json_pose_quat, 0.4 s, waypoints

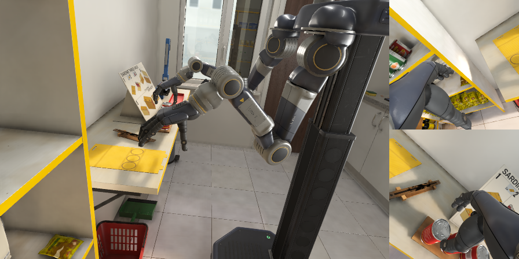R 578 -236 990, 10 3 -99, 98 16 10, 72, tips 15 3 124, 24 90 125, 7 90 125, -10 40 66, -21 39 60. L 475 317 1046, 17 3 -98, -97 -18 -18, 96, tips 15 12 123, 21 -106 124, 4 -106 125, -13 -107 122, -28 -104 102. Camera 370 904 1348, 4 -92 -39, -99 -8 9
{"right": {"position": [0.578, -0.236, 0.990], "rotation": [0.030, 0.648, 0.760, 0.043], "gripper": 0.072, "thumb": [0.015, 0.003, 0.124], "index": [0.024, 0.090, 0.125], "middle": [0.007, 0.090, 0.125], "ring": [-0.010, 0.040, 0.066], "little": [-0.021, 0.039, 0.060]}, "left": {"position": [0.475, 0.317, 1.046], "rotation": [0.068, -0.767, 0.636, -0.057], "gripper": 0.096, "thumb": [0.015, 0.012, 0.123], "index": [0.021, -0.106, 0.124], "middle": [0.004, -0.106, 0.125], "ring": [-0.013, -0.107, 0.122], "little": [-0.028, -0.104, 0.102]}}

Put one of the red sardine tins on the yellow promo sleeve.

{"right": {"position": [0.578, -0.238, 0.947], "rotation": [0.030, 0.650, 0.759, 0.042], "gripper": 0.064, "thumb": [0.015, 0.009, 0.124], "index": [0.024, 0.087, 0.125], "middle": [0.007, 0.087, 0.125], "little": [-0.021, 0.039, 0.059]}}
